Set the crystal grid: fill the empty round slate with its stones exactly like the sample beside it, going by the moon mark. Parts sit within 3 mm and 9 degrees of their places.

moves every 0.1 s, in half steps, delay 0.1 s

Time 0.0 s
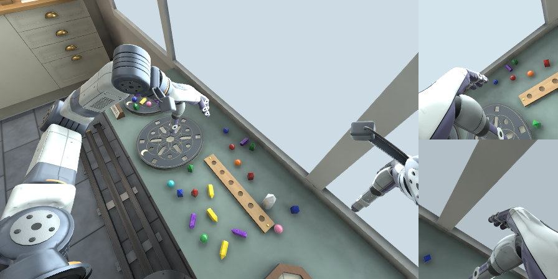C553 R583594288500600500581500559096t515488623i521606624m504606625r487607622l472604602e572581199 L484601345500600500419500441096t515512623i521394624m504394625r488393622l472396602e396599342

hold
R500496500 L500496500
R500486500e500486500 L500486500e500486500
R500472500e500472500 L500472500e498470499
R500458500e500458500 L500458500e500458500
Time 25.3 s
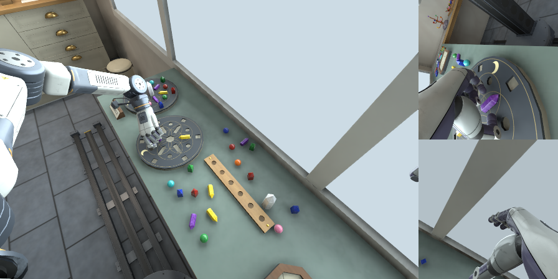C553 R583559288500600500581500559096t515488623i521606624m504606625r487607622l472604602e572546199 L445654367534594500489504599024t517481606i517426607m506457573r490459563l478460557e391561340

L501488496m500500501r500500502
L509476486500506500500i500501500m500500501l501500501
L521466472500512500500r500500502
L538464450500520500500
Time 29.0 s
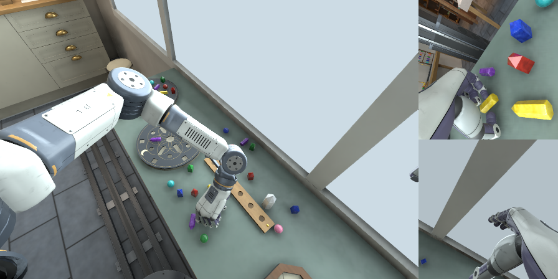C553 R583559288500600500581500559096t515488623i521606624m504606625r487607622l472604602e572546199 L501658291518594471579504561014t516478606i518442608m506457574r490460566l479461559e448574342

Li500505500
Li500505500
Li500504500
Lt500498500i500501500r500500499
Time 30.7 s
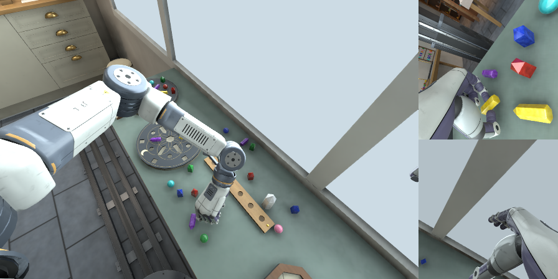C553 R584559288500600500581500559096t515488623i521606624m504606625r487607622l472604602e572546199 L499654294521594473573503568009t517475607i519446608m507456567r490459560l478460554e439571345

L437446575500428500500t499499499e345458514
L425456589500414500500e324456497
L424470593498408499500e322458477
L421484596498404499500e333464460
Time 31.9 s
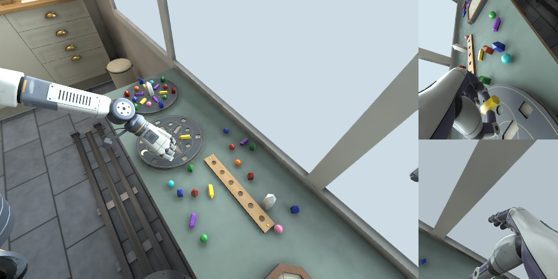C553 R583559288500600500581500559096t515488623i521606624m504606625r487607622l472604602e572546199 L457649349523594526418504558009t516475606i519446608m507456567r490458560l478460554e370552327

L477524532502470501500
L491512514500486500500
hold
L500500500
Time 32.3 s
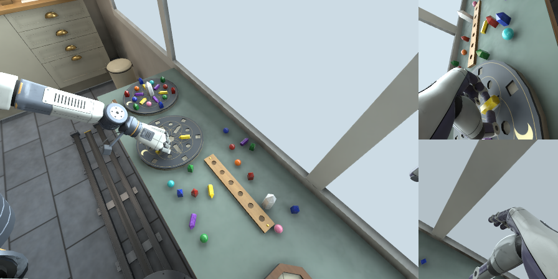C553 R583559288500600500581500559096t515488623i521606624m504606625r487607622l472604602e572546199 L453653355517594530409504541009t516475606i519446608m507456567r490458560l478460554e370553327

L500500500502500501500
hold
hold
hold
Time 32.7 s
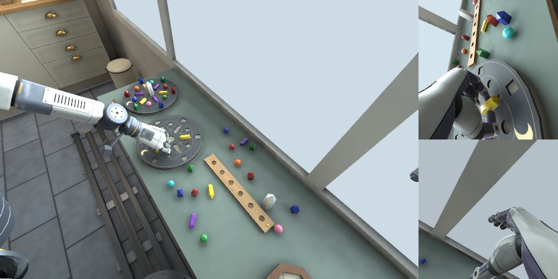C553 R583559288500600500581500559096t515488623i521606624m504606625r487607622l472604602e572546199 L453653355517594531409503540009t516475606i519446608m507456567r490458560l478460554e370552327

L504500500500498500500
L506500500
L506502500500498500500
hold
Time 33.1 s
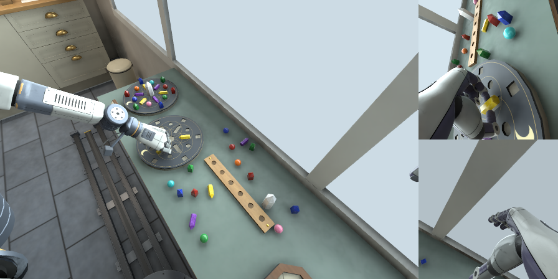C553 R583559288500600500581500559096t515488623i521606624m504606625r487607622l472604602e572546199 L454653355516594531408503539009t516475606i519446608m507456567r490458560l478460554e370553327

L500504500
L500504500
L500504500
L500504500
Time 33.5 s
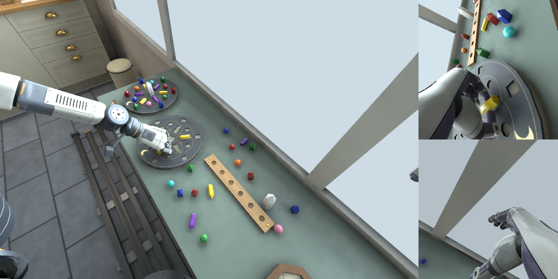C553 R583559288500600500581500559096t515488623i521606624m504606625r487607622l472604602e572546199 L454654355516594531408503539009t516475606i519446608m507456567r490458560l478460554e370553328

hold
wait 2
Li500501500
Lt500500501i500501500
Lt500502500i500498500
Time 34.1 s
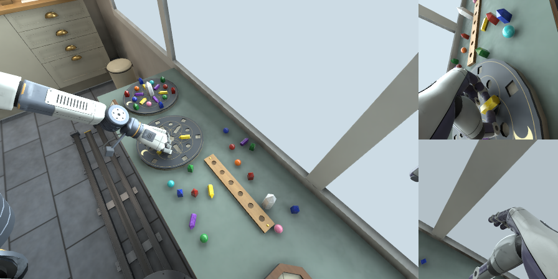C553 R583559288500600500581500559096t515488623i521606624m504606625r487607622l472604602e572546199 L454654355516594531408503539009t516475606i519446608m507456567r490458560l478460554e370553328

Lt500505501i500496500
L500500500t497511502i498483499m500500502r500500501l500500501
Lt498510502i497481499m500500504r500501503l500500502
Lt499508502i498486500m500500505r500502503l500500503
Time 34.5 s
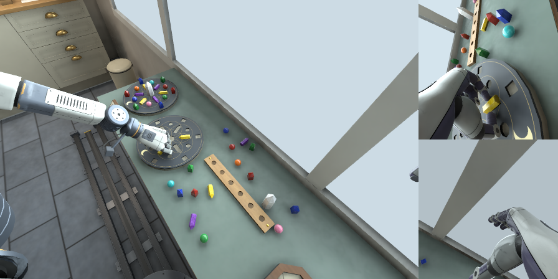C553 R583559288500600500581500559096t515488623i521606624m504606625r487607622l472604602e572546199 L454654355516594531408503539021t515482608i518436607m507457568r490458561l478460555e370553328

Lt501505501m500500504r500502503l500500502
L501496498t500504501m500500503r500500502l500500502
L501488496t501503501r500500502
L510474485498498499500
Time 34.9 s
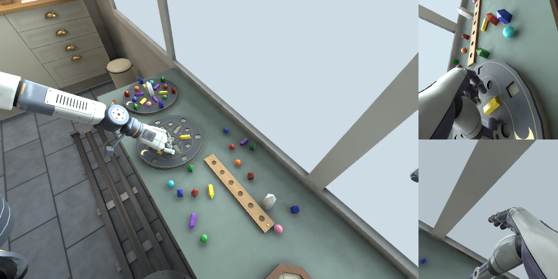C553 R583559289500600500581500559096t515488623i521606624m504606625r487607622l472604602e572546199 L454653355516594531408503539032t514489609i517426608m507457574r490460565l478460558e370552327

L523462468494496500500t502495498r500500501l501501502
L534460449490494503500t502492497
L541468438490494505500t501492497l501501501
L543476431490492505500
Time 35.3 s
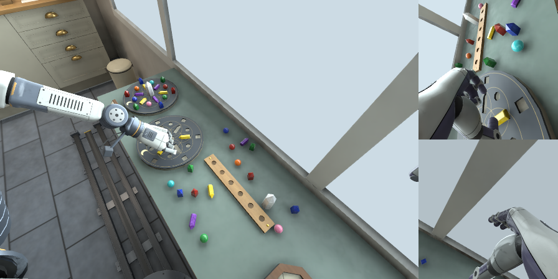C553 R583559288500600500581500559096t515488623i521606624m504606625r487607622l472604602e572546199 L459646346514595526407503536026t516482607i517426608m507457574r490460566l479461560e370549327

L545486427490492505500
L545494421488492504500t500499500
L546498419488490504500
L549500410485490505500
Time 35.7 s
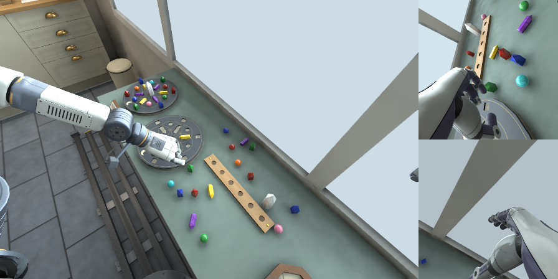C553 R583559288500600500581500559096t515488623i521606624m504606625r487607622l472604602e572546199 L467644332510597520405503532023t516480606i517426608m507457574r490460566l479461560e374551330

L555504395483488504500
L556512382481486504500
L555524378481486504500
L548532386483488504500
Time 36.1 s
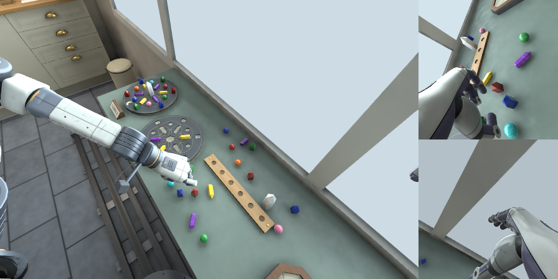C553 R583559288500600500581500559096t515488623i521606624m504606625r487607622l472604602e572546199 L479646306505600508403503522023t516480606i517426608m507457574r490460566l479461560e385562337

L540536402486490503500
L529534425489492502500
L517526449491494501500
L508516473
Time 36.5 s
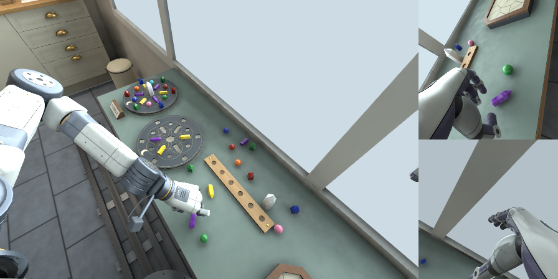C553 R583559288500600500581500559096t515488623i521606624m504606625r487607622l472604602e572546199 L485653290503600500401503516023t516480606i517426608m507457574r490460566l479461560e396576339

hold
hold
L500500500
hold
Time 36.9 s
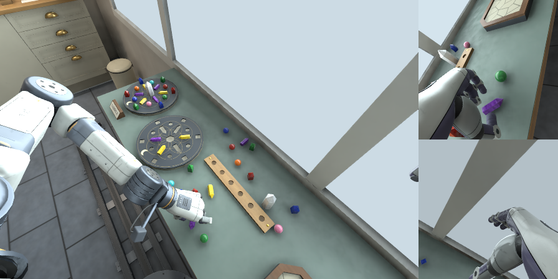C553 R583559288500600500581500559096t515488623i521606624m504606625r487607622l472604602e572546199 L485654289503600500401503516023t516480606i517426608m507457574r490460566l479461560e397578339

L500502500t500496500i500505500
L501514503
L501526503500498500500t501495500i500505500
L500528500i501505500
L500522500i501505500
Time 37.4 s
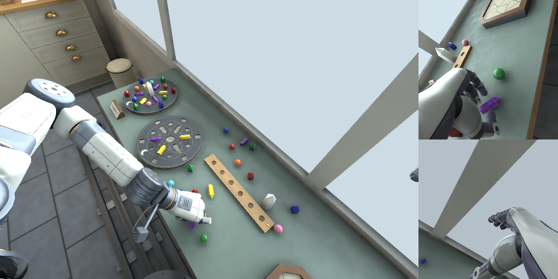C553 R583559288500600500581500559096t515488623i521606624m504606625r487607622l472604602e572546199 L485658289503600500401503515015t517475606i517433608m507457574r490460566l479461560e397580339

L500512500t500498500i500505500
L500506500t500498500i500505500
Lt500497500i500505500
Lt501496500i501505500
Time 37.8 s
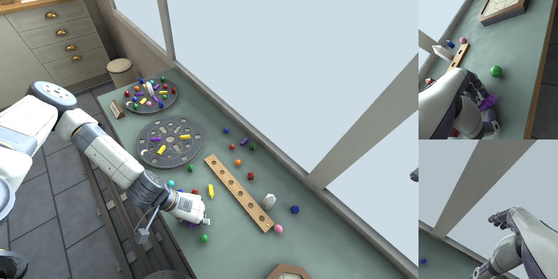C553 R583559288500600500581500559096t515488623i521606624m504606625r487607622l472604602e572546199 L485659289503600500401503515009t517472606i518439608m507457574r490460566l479461560e397581338

Lt501496500i501505500
Lt500498500i500501500
Li500502499m500500499r500500499l500500499
Lm500500497r500500497l500500497
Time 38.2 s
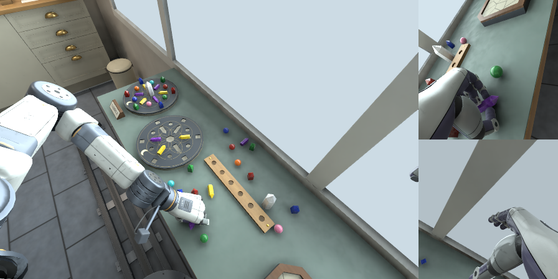C553 R583559288500600500581500559096t515488623i521606624m504606625r487607622l472604602e572546199 L485659289503600500401503515007t517470606i518440608m507457574r490460566l479461559e398581338

Lt500498499i500503499
L500496500m500500497r500500497
L500486500m500500497r500499498l500499498
L499470508500498500500
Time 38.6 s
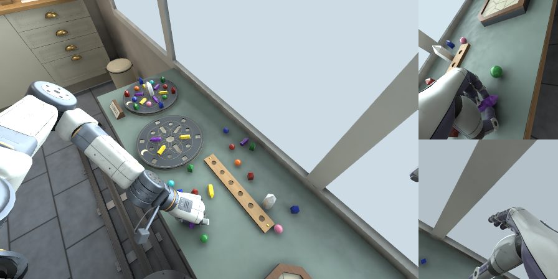C553 R583559288500600500581500559096t515488623i521606624m504606625r487607622l472604602e572546199 L485657289503600500401503515006t517470606i518440608m507456569r490460562l479460556e397580338

L497456520500494500500
L493450547500486500500m500500498r500499498l500500499
L487452572500476500500
L480462604500466500500
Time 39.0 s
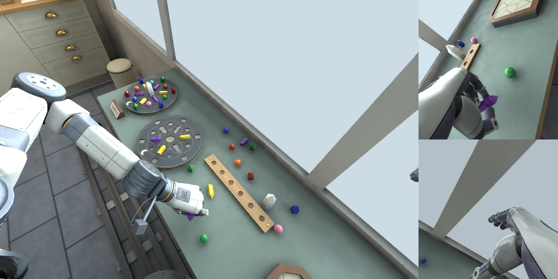C553 R583559288500600500581500559096t515488623i521606624m504606625r487607622l472604602e572546199 L484648300503600500400503503006t517470606i518440608m507456567r490459560l478460555e392572339

L474476625500460500500
L467490642500456500500
L462496644500452500500
L457506642500452500500
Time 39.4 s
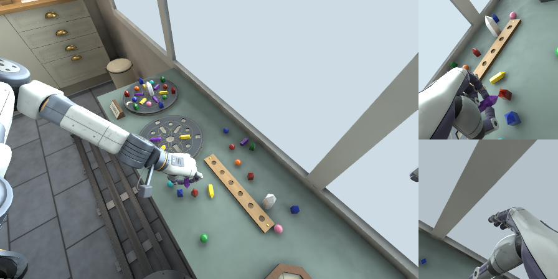C553 R583559288500600500581500559096t515488623i521606624m504606625r487607622l472604602e572546199 L477646328503600501404503472006t517470606i518440608m507456567r490459560l478460555e381560335

L454514637500454500500
L454524626500458500500
L458530610502462501500
L469528580502472501500
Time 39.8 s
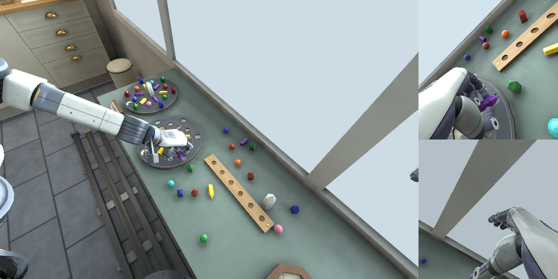C553 R583559288500600500581500559096t515488623i521606624m504606625r487607622l472604602e572546199 L468651352502600501416503446006t517470606i518440608m507456567r490459560l478460555e378556334

L480524552502482501500
L490514526500490500500
L495508509
hold
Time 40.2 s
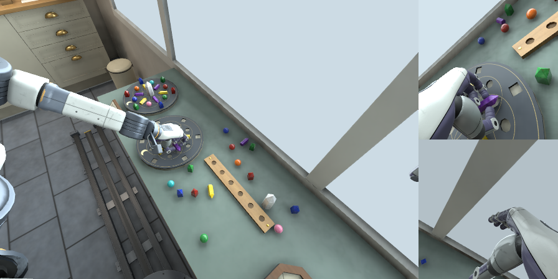C553 R583559288500600500581500559096t515488623i521606624m504606625r487607622l472604602e572546199 L466653357502600501419502441006t517470606i518440608m507456567r490459560l478460555e379557334

L500500500
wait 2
L502500501502502501500
L502502501
L501504503
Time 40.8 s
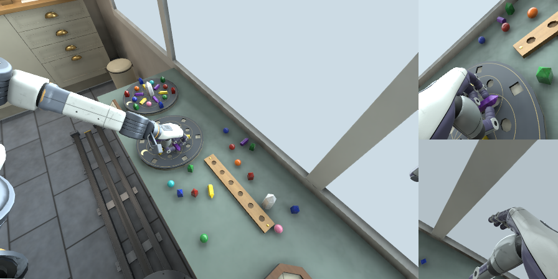C553 R583559288500600500581500559096t515488623i521606624m504606625r487607622l472604602e572546199 L466653357502600502419503442006t517470606i518440608m507456567r490459560l478460555e379557334

L499504502
L500504500
hold
L500502500
